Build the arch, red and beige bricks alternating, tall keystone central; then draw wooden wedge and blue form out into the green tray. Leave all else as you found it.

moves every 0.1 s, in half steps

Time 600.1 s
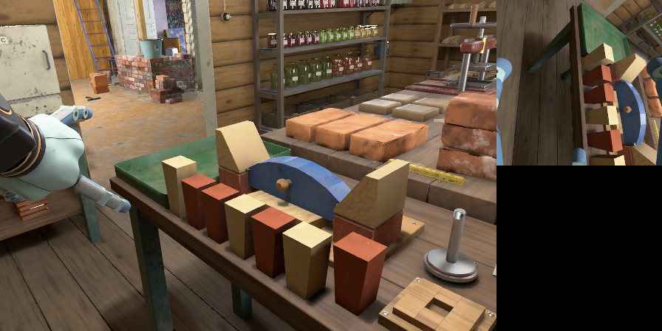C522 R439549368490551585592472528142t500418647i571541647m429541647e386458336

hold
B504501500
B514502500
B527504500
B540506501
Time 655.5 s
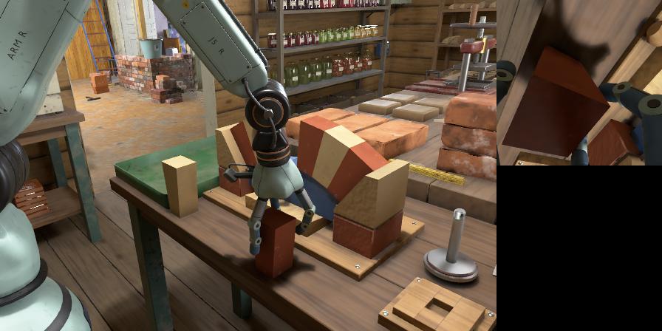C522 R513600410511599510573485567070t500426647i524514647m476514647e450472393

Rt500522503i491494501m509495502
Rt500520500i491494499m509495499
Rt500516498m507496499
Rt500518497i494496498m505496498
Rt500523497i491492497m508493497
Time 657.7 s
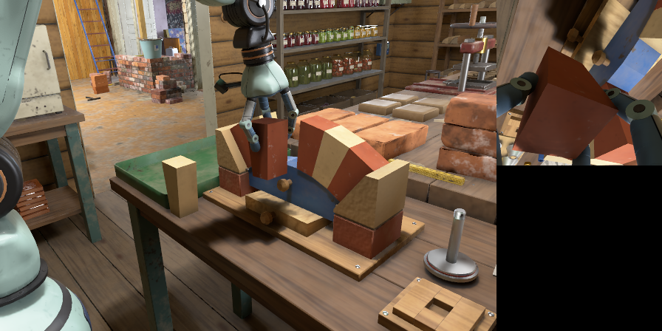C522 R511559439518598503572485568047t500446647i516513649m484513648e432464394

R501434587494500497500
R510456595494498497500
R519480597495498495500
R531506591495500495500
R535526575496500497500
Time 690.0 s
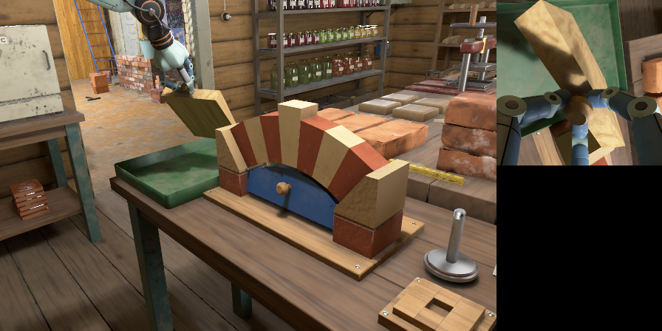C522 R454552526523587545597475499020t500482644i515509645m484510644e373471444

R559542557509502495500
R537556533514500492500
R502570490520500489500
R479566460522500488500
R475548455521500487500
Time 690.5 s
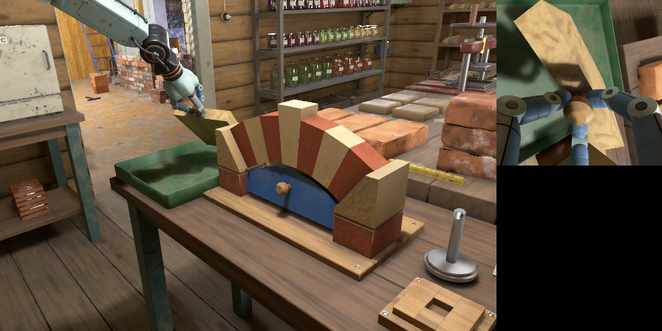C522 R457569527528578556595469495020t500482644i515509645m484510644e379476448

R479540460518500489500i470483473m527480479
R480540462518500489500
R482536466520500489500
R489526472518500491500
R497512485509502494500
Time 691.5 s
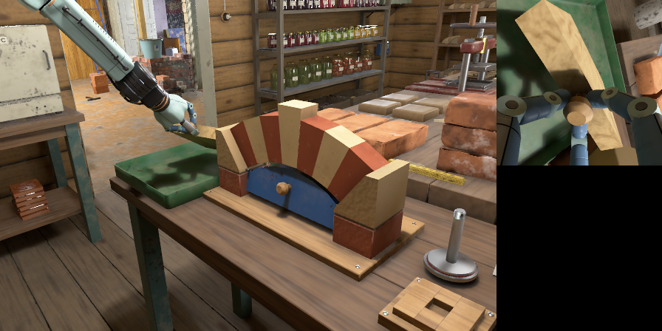C522 R453579518534566567592463489020t500482644i514509645m483509644e380475445

R500496500
hold
Rt499523487i470482473m528481480
Rt499523487i471482473m527482481
R501512504507500495500t499518491i476485480m522485487
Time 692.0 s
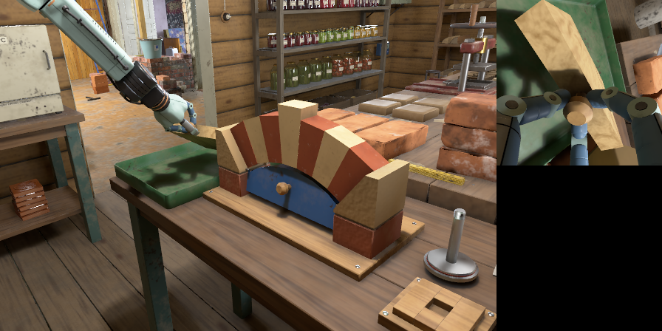C522 R453579519535565567592462489020t500482644i515509645m483510644e380475445

R504532511514500492500t499514494i480487484m517487491
R508556514518500491500t499512495i483489487m514489493
R508574514522500490500t499510496i485491489m512491495
R507586507522500488500t499507498i493496496m508495497
R505594505519500487500t499506498i494497497
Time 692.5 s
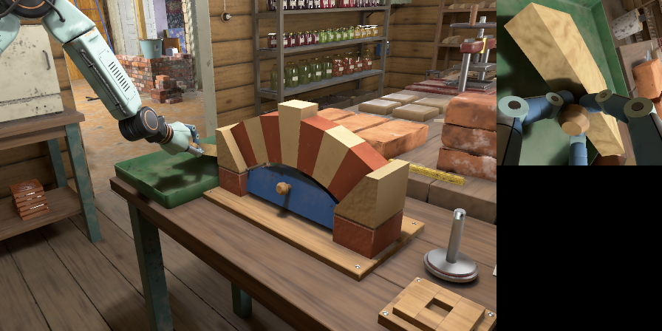C522 R455597522540550577588457482011t500485644i508504640m486506644e391488452

R504588503514500490500t499505499i495497498m507496498
R500578500511500494500t499505498i496498498
R498560500507500497500t499505498i498498499
R500540500502500498500t499506497m508496496
R500520500t499506497i499499500
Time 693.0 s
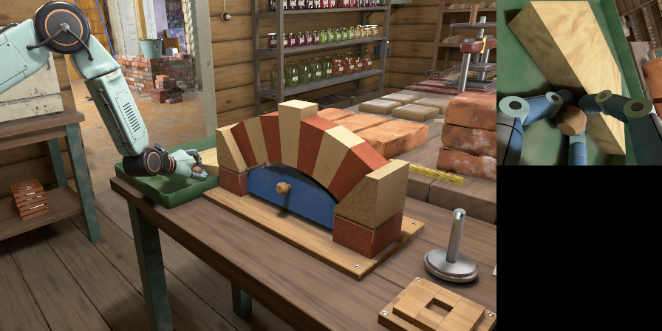C522 R455614522542541581586454478012t500484645i508504640m484507646e402505458

R498510500498500502500t499506497i500499501
R498502500t499506497
Rt499506497i501500502
Rt499506497m508496495
Rt500503499i500500501m504498498
R500500500t500499500i501500500m499500500
R500498500t500497500i502501500m498501500
R500496500498500502500t500495500i504502501m496502500
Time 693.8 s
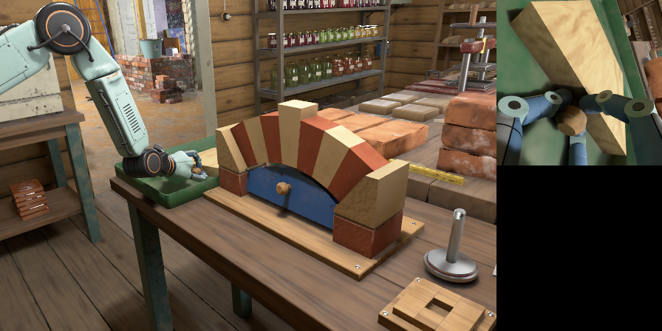C522 R455614522542542580587455479015t500482645i508505639m483508646e402506458

R500494500t500492500i510506504m494504500
R500494500t500493501i516509506m494505500
R502492502i518511507m495505500
R502492502i515509506m498503501
R500494500i503502502m500501501
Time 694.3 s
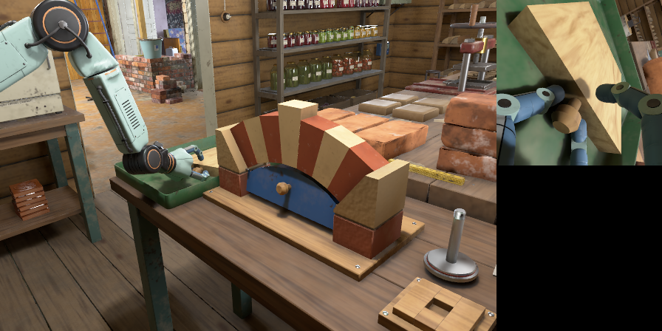C522 R455612523542543580587455479039t500474646i524514646m476514646e402504458

Ri497498500
Rm501499500
hold
Rt500497501i501501500m498501500
R492492486t500494501i504502500m496502500
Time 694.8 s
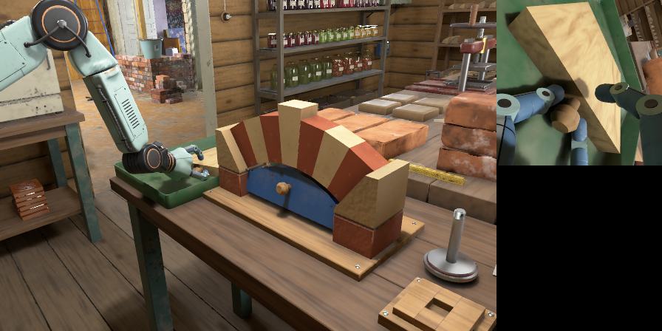C522 R455612522542543580587455479039t500473646i524514647m476514647e401504458

R483482469t500495500
R488472443500502500500
R498468418502504498500
R516468409505504497500
R533470406505508497500
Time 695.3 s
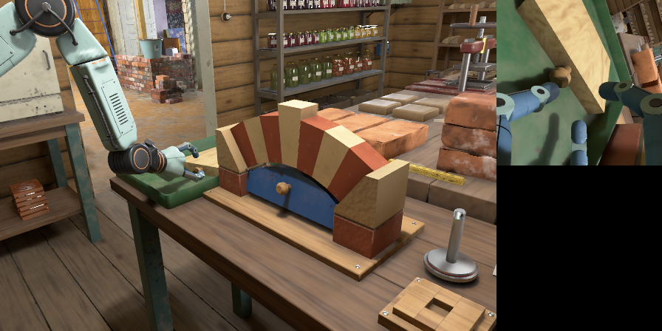C522 R455604505544541580586454476048t500468646i528516647m472516647e401496448

R545474408505510495500
R550478413505512495500
R555482416507512495500
R562484415507512493500
R563488420507514493500
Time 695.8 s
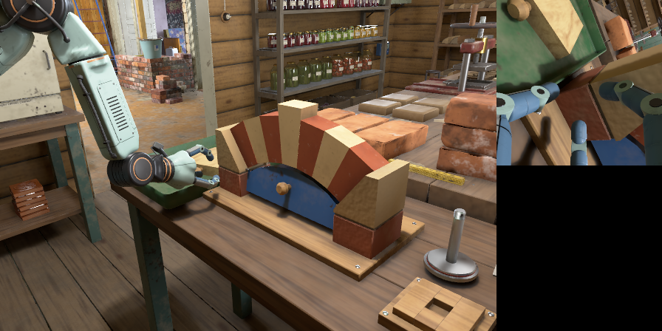C522 R469598481554534577580452465048t500468646i528516647m472516647e407495434

R567488420509514494500
R569492421509514494500
R569492421507514493500
R569494421507514495500
R570494423507514495500
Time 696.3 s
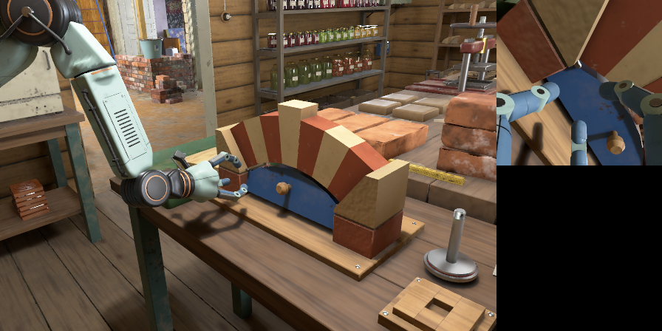C522 R489596459565525571572451451048t500468646i528516647m472516647e413500422

R570496427505512495500
R570498427505510495500
R561500442505508497500
R547504462502506498500
R527504483500504498500
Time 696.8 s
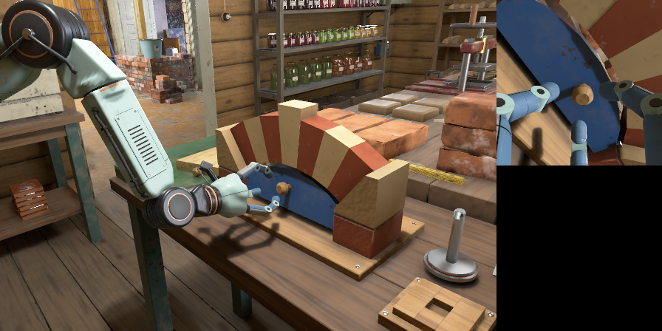C522 R507595443571520567567451444048t500468646i528516647m472516647e419508412

R509502494
hold
hold
R510502510t500502500i498499500m503499500
R521506520500502502500t500504499i495497498m506497498
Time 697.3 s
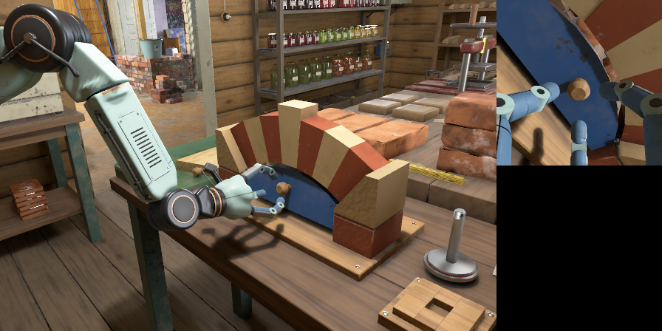C522 R509596443572519566566451443047t500468646i528516647m473515647e419509412

R526508525t500513496i483491493m517491493
R526508525t500504499i494497498m506497498
R524506523t500510497i487493495m513493495
R521506518t500494503i508504504m491505504
R514504515i510506504m490506504
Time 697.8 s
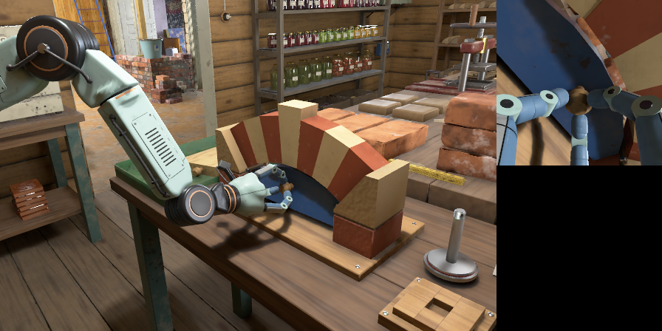C522 R515597448573520566566451442024t500478644i517509643m484510643e421513416

Ri511507505m488507505
Rm496502501
Ri503502502
Rm502499499
Ri501501500
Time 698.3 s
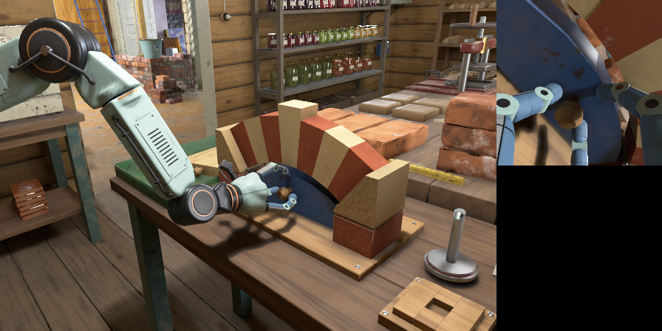C522 R516598450573520566566451442042t500471647i525514647m475515647e421514416

Rt500506500i496498500m505497500
R502500500i495497500
R504502503t500506500m504497500
Rt500506500i496498500m505497500
R503502505t500506499i496498500m502498499
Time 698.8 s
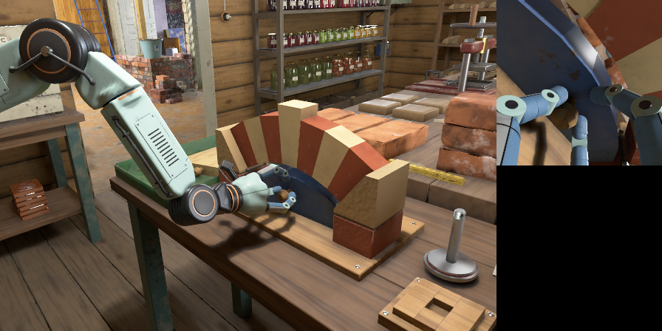C522 R516598450573520566566451442029t500478647i519511646m479512647e421514416

Rt500501499i496498500m500500499
hold
Ri497498501
hold
Ri497498500
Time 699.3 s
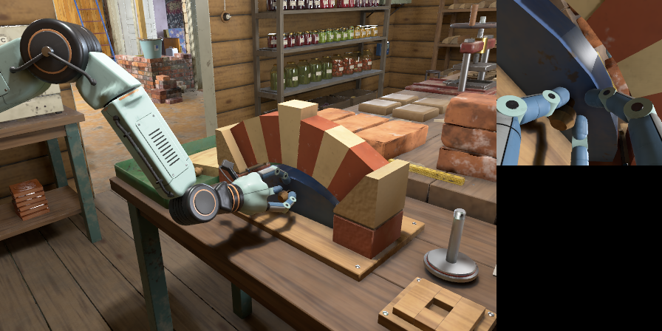C522 R516598450573520566566451442024t500479646i513508647m479512646e421514417

Ri496498500
Ri496498500m499500500
Ri496498500
Ri496498500
Ri496497500
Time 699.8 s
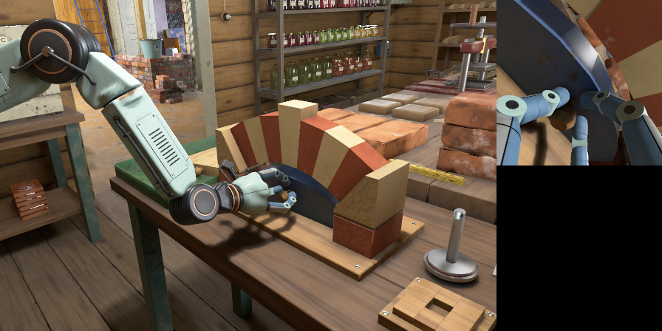C522 R516598450573520566566451442020t500479646i508505647m479513646e421514417

Ri496497500
R500502500505500497500t500506498i493496495m507495497
R502506500507500493500t500518492i480489484m522487489
R502508500508500491500t500501501i500500501m498501501
R502510500508500491500t500507497i492496496m508493496
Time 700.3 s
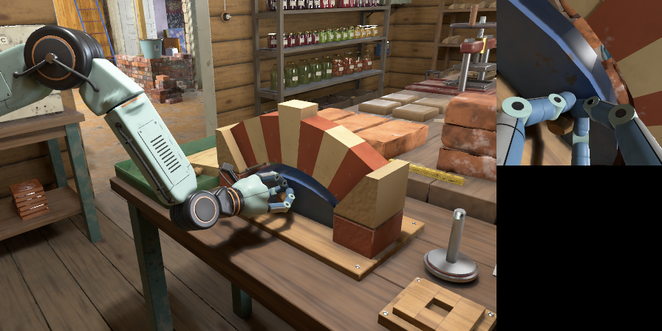C522 R517598450573514567564451440004t500487644i498499642m489509643e423517416

R500512500510500490500t500514491i482489484m516489488
R498516498510500490500t500526483i472483470m529481476
R488520488505500493500t500523485i474484472m525483479
R476522477503502496500t500522487i474485474m520483483
R467518468
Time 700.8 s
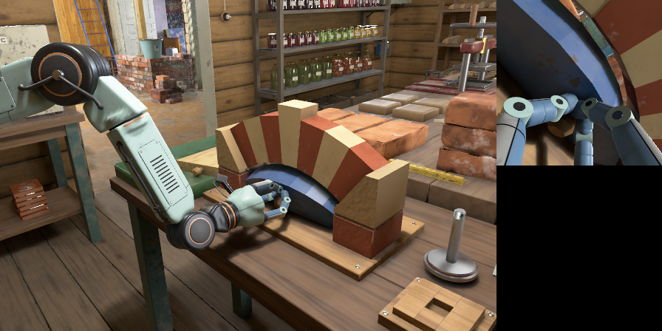C522 R514601448574504567560450437001t500490643i495498641m495509640e425523415

R458510460t500496504i509505506m492499507
R446502450t500498503
R437498444498498502500t500497504m493499505
R435490442492498509500t500502501m500495501
R438480446487500516500t500505500
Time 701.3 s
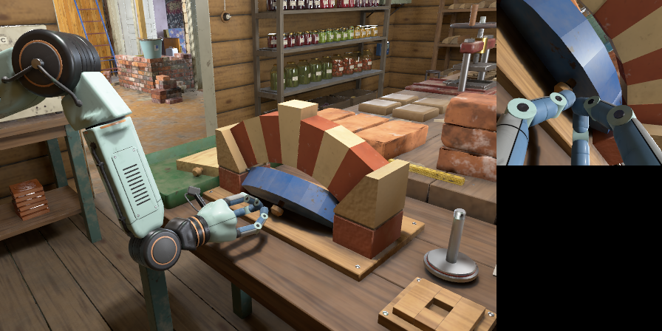C522 R499601434574508567561451438003t500487647i501501645m488508647e422516406

R452468463482500521500t500506499m504496499
R465460482477498526500t500506499m505497499
R474458495474498530500t500506500m505497500
R479460502474498530500m505497500
R483464507474500530500t500506497i494495497m506497497
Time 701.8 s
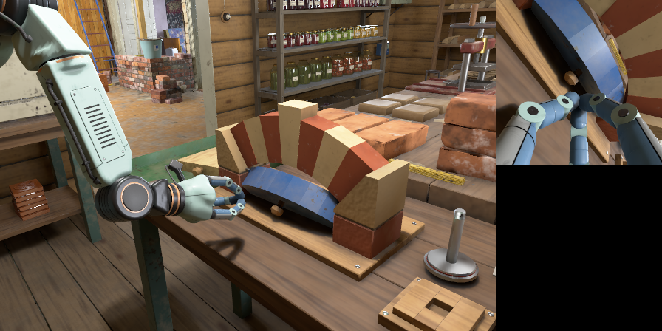C522 R489592429568538562573455448000t500492648i505505648m491504648e408492407

R485464514472500530500t500506497i495495497m506497497
R485466518472500530500
R482468519474500530500t500506497i495495496m507497496
R480470523477498528500
R477472526475498528500
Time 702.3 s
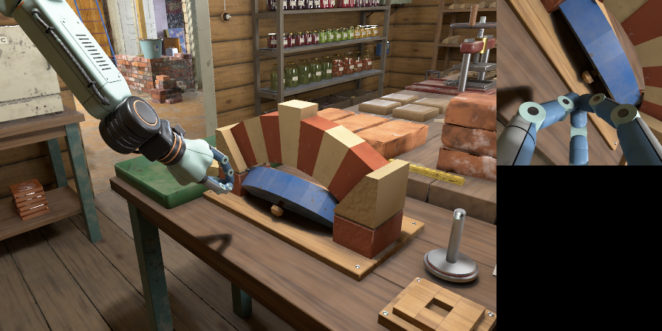C522 R484584433553569549584464459000t500493648i504504647m492504647e393477416

R469474535474500530500i495496497m506497497
R463474546474500530500t500505497
R451480560475500528500
R441482571477500526500
R436490576484500522500
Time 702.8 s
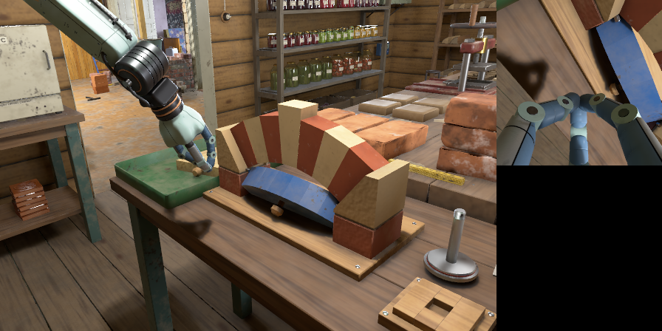C522 R471578446533589530591478466000t500493647i504505647m492504647e381470425

R431496581489500514500
R430500583492500509500
R430500583495500505500m505497497
R430502583497500506500
R430502583t500505498
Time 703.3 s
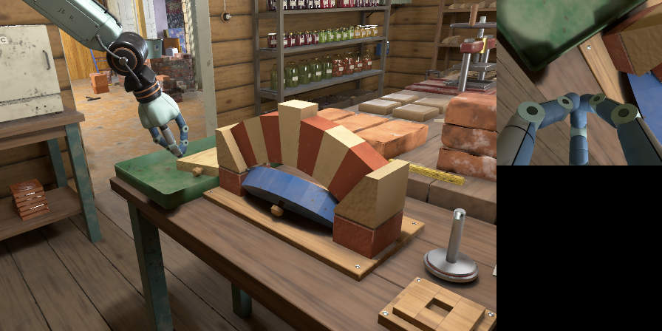C522 R452578469526594523593482468000t500493647i504505647m492504647e370466432

R428502585499500504500i496497497
R432502584499500504500t500504497
R434504586499500504500
R436508588497500504500
R445510594497500504500
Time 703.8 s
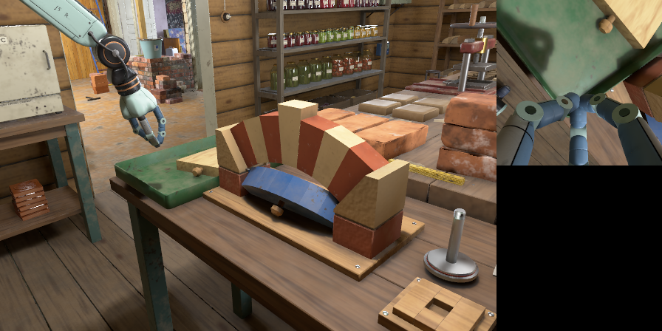C522 R433579492524595521593483468000t500492647i504504647m492503647e364465438

R455514592499500504500
R472514576499500504500
R486514554
R495508530
hold
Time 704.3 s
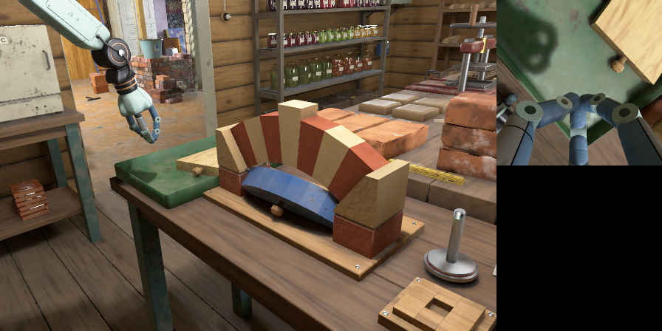C522 R426582510522596520594485468000t500492647i504504647m492503647e366469446

hold
Rm504497497
hold
hold
R510502479501502504500t500503498i498498498m503498498
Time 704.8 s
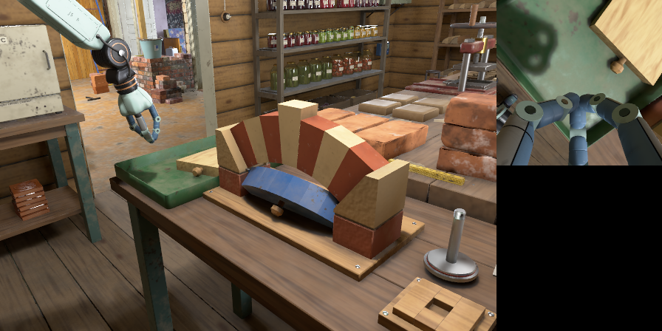C522 R426582510521596520594486468000t500492647i504504647m492503647e366469446

R524504456503502507500t500497499i503501499m499501499
R545510439507502507500t500492500i509504500m494504500
R563518430510502510500t500490500i510505501m493505500
R574524428517502509500t500493501i508504501
R575528432522500504500t500497500
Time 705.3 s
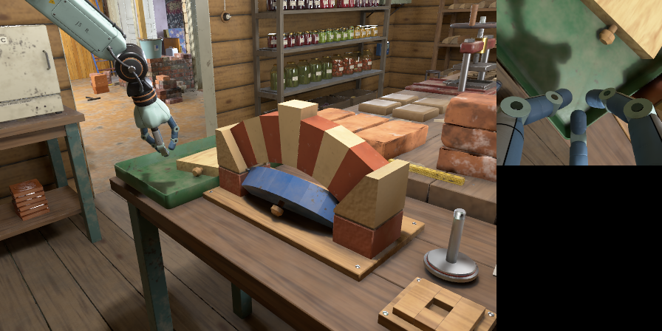C522 R441587493514594530594497465018t500482647i514509647m485508646e374470441

R577528434525498496500t500501500i501500500m499501500
R577528434526496490500t500501500
R577530434527496484500m501500500
R574528436528498481500
R570526435527500476500
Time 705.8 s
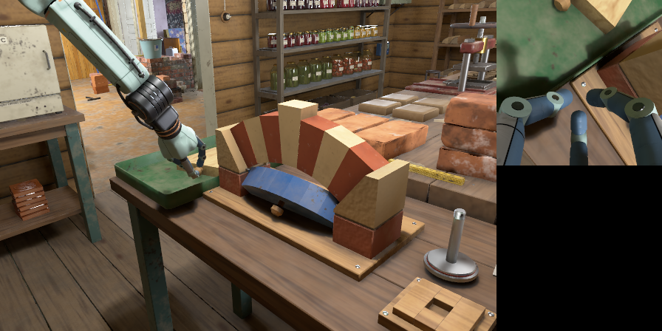C522 R462594475523582553594495467018t500483647i515509647m485508646e389477434

R561522440525502472500t500501500i499499500m501500500
R554520445526504470500
R549518450524504470500
R546520455522506469500
R544518459520508469500
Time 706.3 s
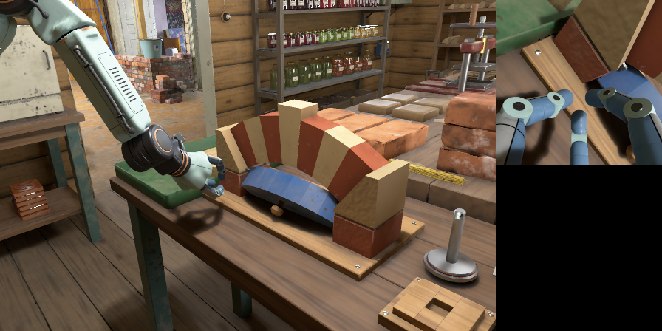C522 R477599462544559568589479460016t500484647i514508647m486508646e403487425

R539516462518508469500
R537516464516508466500
R536516468516510466500
R536518470514510468500
R535518474512510468500
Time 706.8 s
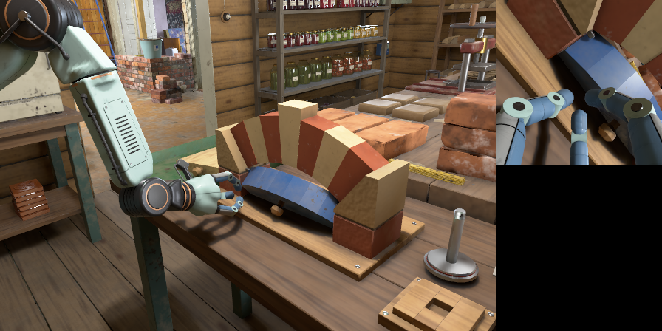C522 R488603453564532570576461449016t500484647i514508647m486508646e414501418

R536516478510508467500
R533516486506506475500
R528514493503504482500
R516508499
hold
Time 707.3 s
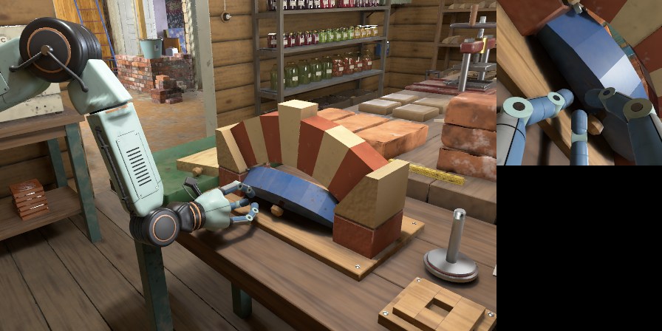C522 R495606450570517569567451444016t500484647i514508647m486508646e421514417

hold
hold
R507502507
R512502512
R516502515
R516500515
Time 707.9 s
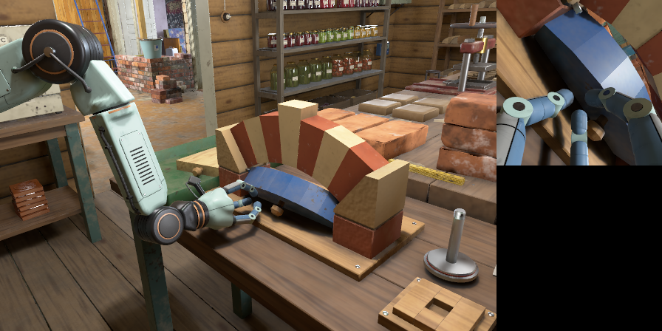C522 R498606453570518569567451444016t500484647i514508647m486508646e421515418

R514496515
R514494513502500500500
R514492513
R514492513500502502500
R514488513
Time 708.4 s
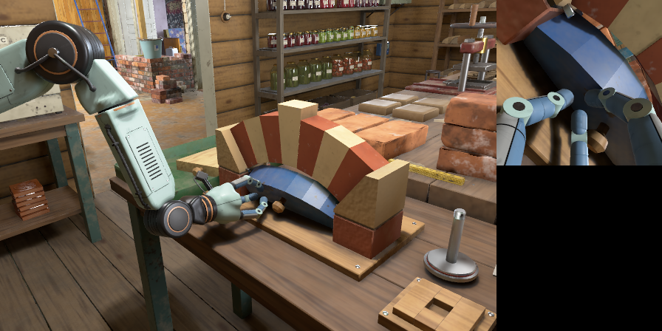C522 R501605456571518569567452444016t500484647i513508647m486508646e421515420

R510488512
R505494507
hold
hold
R497500483503500496500t500494500i506503500m495503500
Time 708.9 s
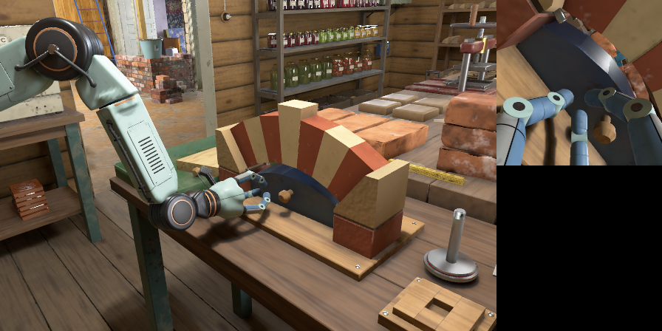C522 R503603458571518568567452444016t500484647i513508647m486508646e421514421

R495500469505500495500t500484500i514508500m486508500
R503500462505498495500
R513500462505498493500
R520498465508500491500
R526500468508500491500
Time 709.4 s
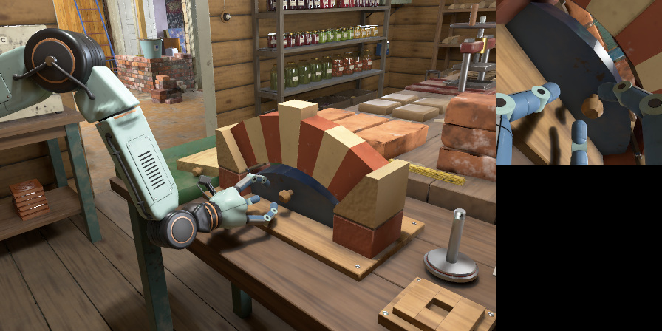C522 R505603448571510570564451441047t500468647i527516647m472516646e423519414

R527500472505500493500
R525500476505500495500
R515500486503500496500
hold
R500500500
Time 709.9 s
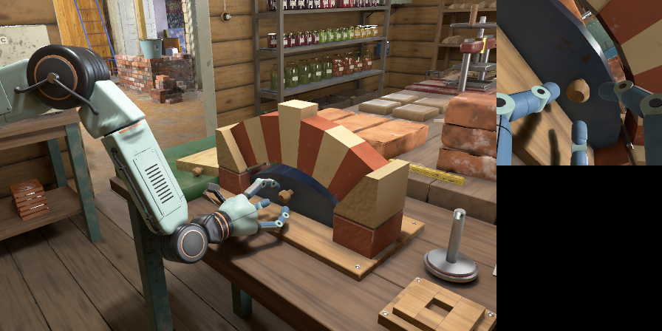C522 R510602444571504570562450440048t500468647i527516647m472516646e425524411

hold
R504500503t500503500i497498500m503498500
R516502515502502500500t500508498i490494497m509495497
R526504527t500503500i498499500m503499500
R533504532500502500500t500508497i490494496m510494496
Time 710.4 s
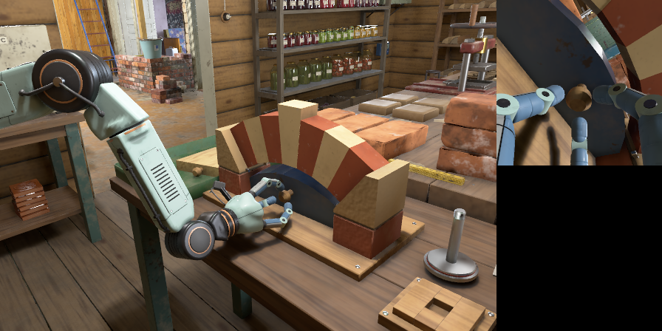C522 R514603448572504569562451439036t500474646i522513646m477513645e425525413

R532502528t500498501i503502501m498501501
R517500517
hold
hold
Rm499501501
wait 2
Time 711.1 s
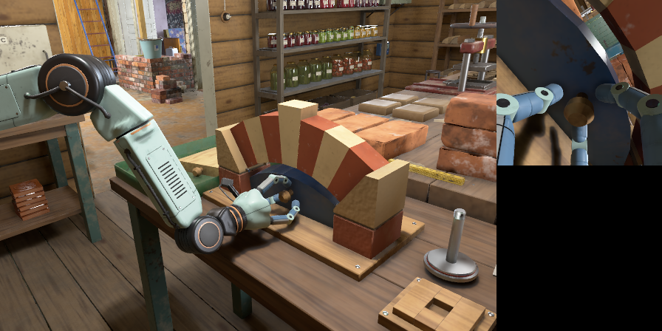C522 R517603451572504569561450439040t500472647i524514646m475514647e426527415

R502500500t500505500i496498500m504497500
R504500503
Rt500505500i496498500m504497500
R502502502t500505500i497498501m505498500
Rt500505500i497498500m505498500
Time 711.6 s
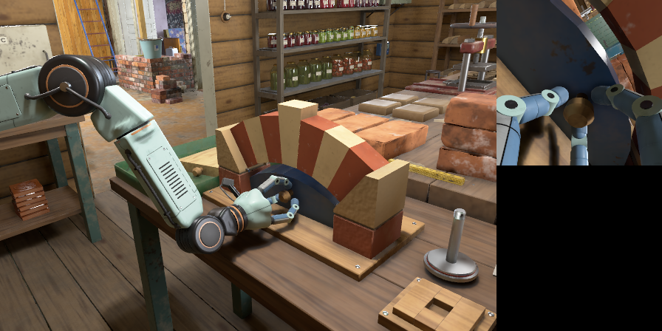C522 R518603451572504569561450439029t500478647i520512646m480511647e426528415

R502500502t500505500i497498500m505498500
Rt500505500i496498500m504497500
Rt500505500m504497500
Rt500499500i497498501m505497500
Ri497498500m500500499
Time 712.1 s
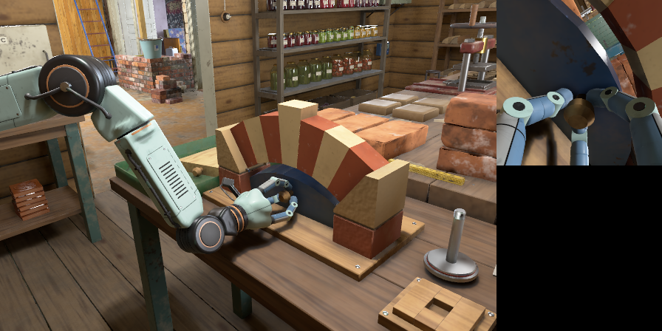C522 R518603451572504569561450438018t500482647i514508646m485509648e426528416

Rt500499499i497498500
Rt500502499i499500500m503498499
Rt500513494i487492492m517490491
Rt500524487i474485481m530483479
R498502498t500527484i469482475m533481473
R488502490t500527483i469482474m533481471
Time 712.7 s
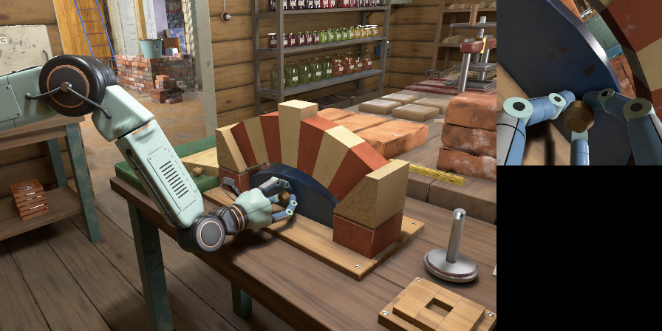C522 R518603451572503569561450438010t500486645i511506644m489507645e426528416

R479502480t500526483
R470502472
R463502467i470482475
R456502460
R449502454
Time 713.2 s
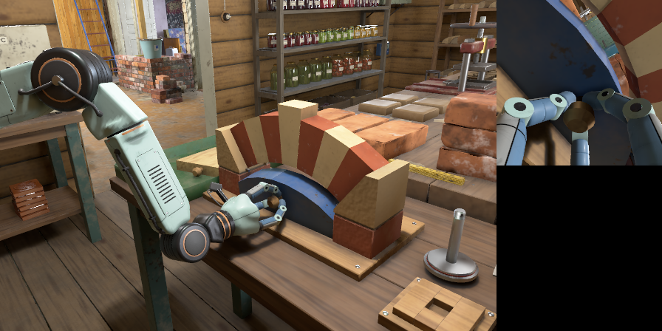C522 R510603444572503569561450438009t500487645i511506644m490507645e425524412

R439500445
R432496439497500504500
R437484444490500512500
R449472456480500523500
R462462475475500528500
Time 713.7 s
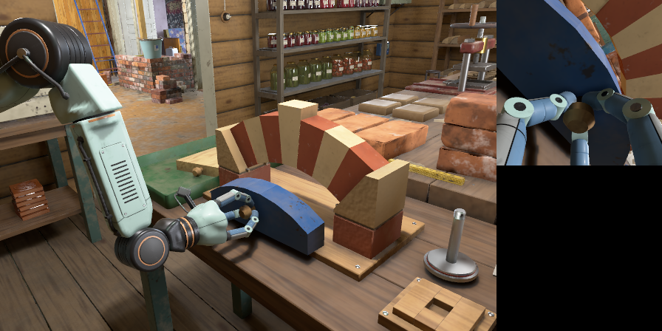C522 R495600430572514568565451441009t500488644i510506644m489507645e420511403

R470458489474500530500
R478458500475498528500t500524485m533480470
R483454505475498528500t500521487i468483473m533481471
R484456509475500528500
R483454513475500526500
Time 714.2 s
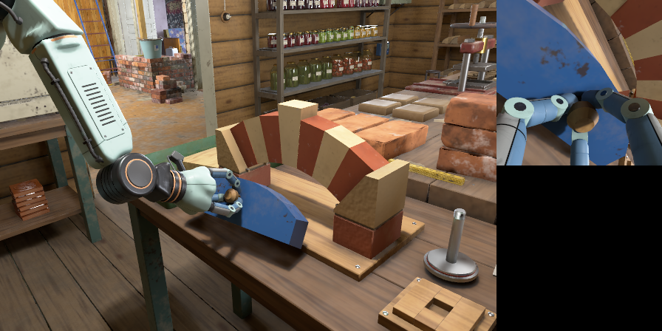C522 R488592429564546561577457452007t500490643i511505645m490507645e404487409

R483458517477500526500i467484472
R482460519477500526500
R477464524477500526500
R474466530477500526500
R469468539475500526500
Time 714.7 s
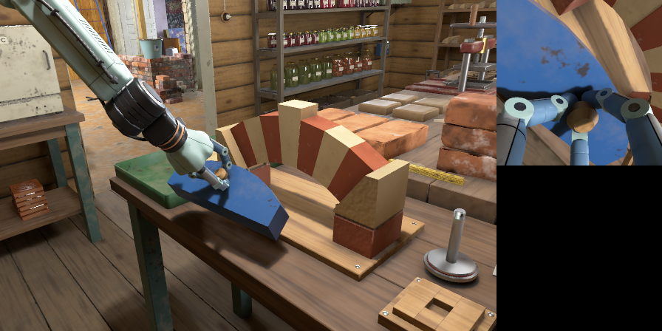C522 R482582435547576544587468463007t500490643i511505645m490506645e390474418

R461472548477500526500t501520488i467485472m534482470
R448474562477500526500
R438480572479500525500
R433488580487500518500
R430494585492500511500
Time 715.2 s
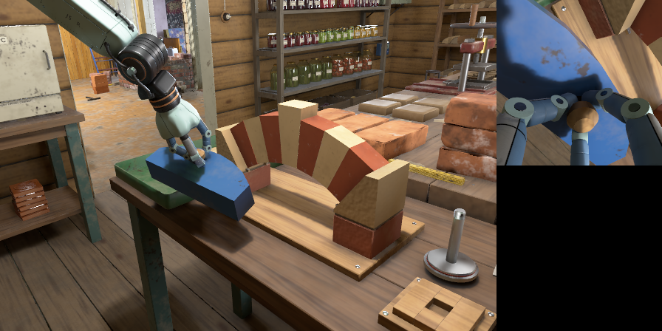C522 R467577452529592527593480468007t500490643i511505645m490507645e379469427

R429498583495500507500
R429496583497500506500t501520489i467486473
R429498581499500504500
R429498581499500504500
R431498581497500504500
